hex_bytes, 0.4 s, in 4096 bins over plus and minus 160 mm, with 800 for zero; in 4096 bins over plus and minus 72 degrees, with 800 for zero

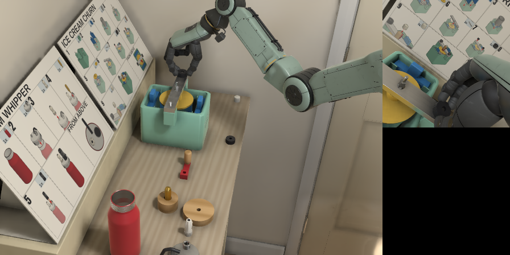R 8 876 1446, -3 100 1, -98 -3 17, 21, tips 18 36 148, 30 77 149, 8 75 149, -13 48 75. Camera 1068, 2 60 80, 100 -4 0

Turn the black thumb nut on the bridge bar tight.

7FC8028008047F5BAFF3080580F7F87FC7E47F98047ED80380080D7DF
